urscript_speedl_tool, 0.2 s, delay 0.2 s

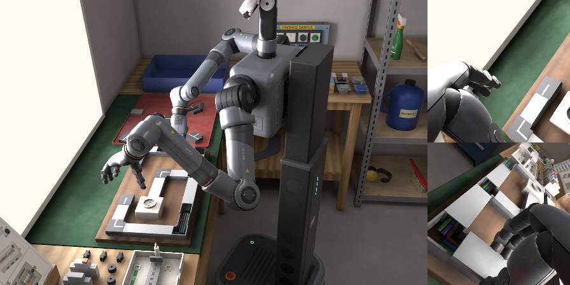R -168 982 1497, -5 100 -7, -7 -7 -99, 35, tips 17 14 124, 25 66 124, 6 65 125, -14 43 56. L -300 816 1067, 0 100 0, 87 0 -49, 96, tips 17 13 122, 29 -106 123, 6 -107 125, -18 -107 121. Base. Camera 1839, -2 54 84, 100 4 0

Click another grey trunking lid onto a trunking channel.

speedl(in_tool([-0.004, 0.001, 0.012, 0.20, 0.09, 0.00]), a=5) # right
rq_move(202) # right
set_thumb([0.000, 0.000, 0.000]) # right
set_index([0.000, 0.000, 0.000]) # right
set_middle([0.000, 0.000, 0.000]) # right
set_ring([0.000, 0.000, 0.000]) # right
speedl(in_tool([0.000, 0.000, 0.000, 0.00, 0.00, 0.00]), a=5) # left
rq_move(0) # left
set_thumb([0.000, 0.000, 0.000]) # left
set_index([0.000, 0.000, 0.000]) # left
set_middle([0.000, 0.000, 0.000]) # left
set_ring([0.000, 0.000, 0.000]) # left
set_base([0.000, 0.000, 0.00])
